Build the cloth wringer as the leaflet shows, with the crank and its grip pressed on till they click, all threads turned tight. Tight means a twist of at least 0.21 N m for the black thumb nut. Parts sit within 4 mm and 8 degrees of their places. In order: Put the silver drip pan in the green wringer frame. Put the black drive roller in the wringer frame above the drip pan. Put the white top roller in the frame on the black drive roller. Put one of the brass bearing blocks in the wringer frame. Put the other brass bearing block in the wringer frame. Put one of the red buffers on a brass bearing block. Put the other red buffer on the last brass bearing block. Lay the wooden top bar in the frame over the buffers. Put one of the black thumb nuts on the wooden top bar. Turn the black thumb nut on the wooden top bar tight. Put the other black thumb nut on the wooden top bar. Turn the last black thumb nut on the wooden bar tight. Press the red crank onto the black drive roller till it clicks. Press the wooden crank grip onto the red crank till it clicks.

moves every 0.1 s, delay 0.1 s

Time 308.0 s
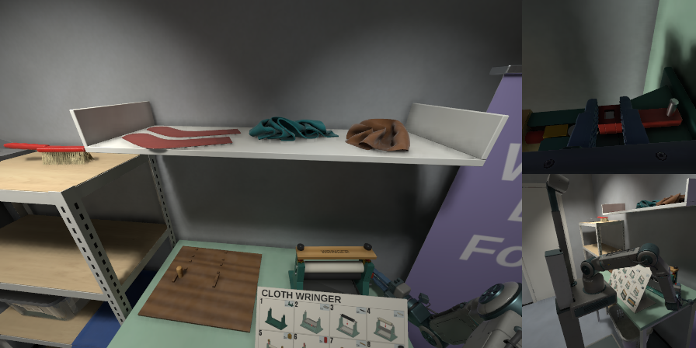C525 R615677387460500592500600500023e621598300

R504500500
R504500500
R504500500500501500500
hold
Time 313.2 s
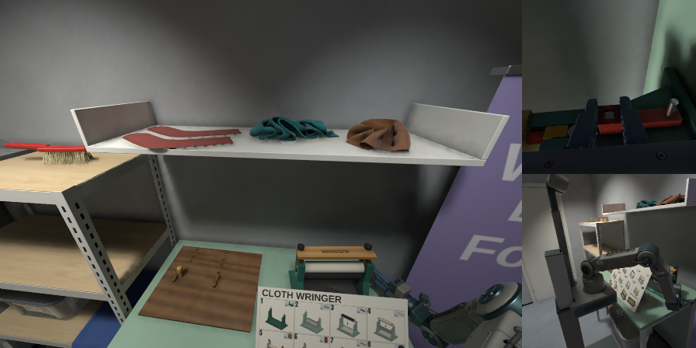C525 R616676387460501592500600499023e621598300

hold
hold
hold
hold
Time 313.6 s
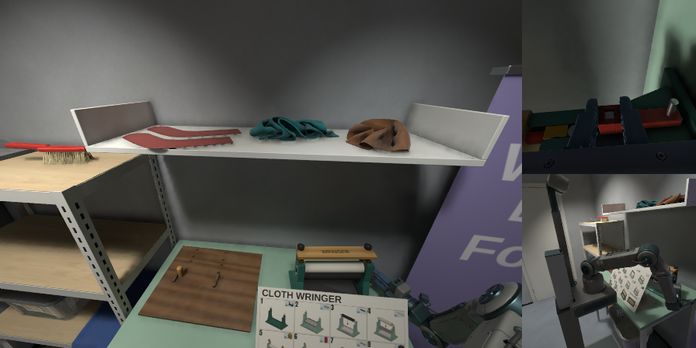C525 R616676387460501592500600499023e621598300

hold
hold
hold
hold
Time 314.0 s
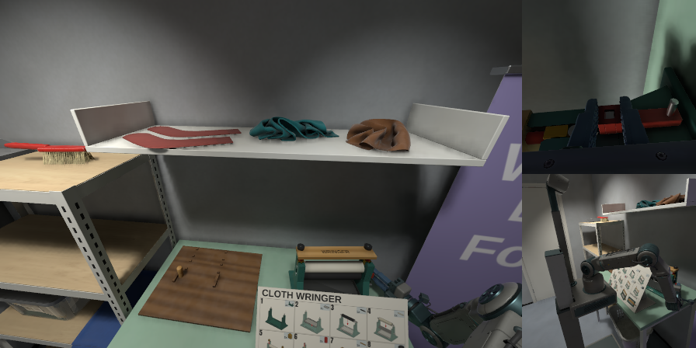C525 R616676387460500592500600499023e621598300

hold
hold
hold
hold
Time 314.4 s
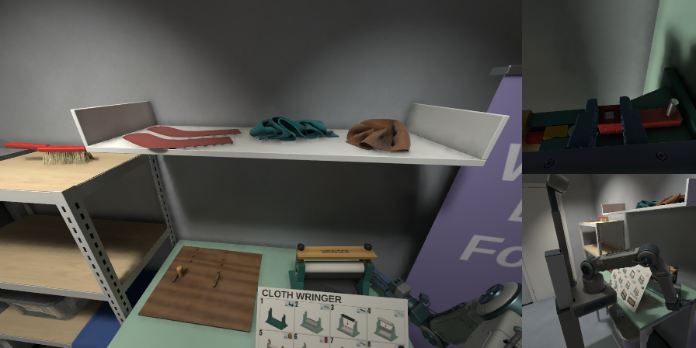C525 R616676387460500592500600499023e621598300

hold
hold
hold
hold
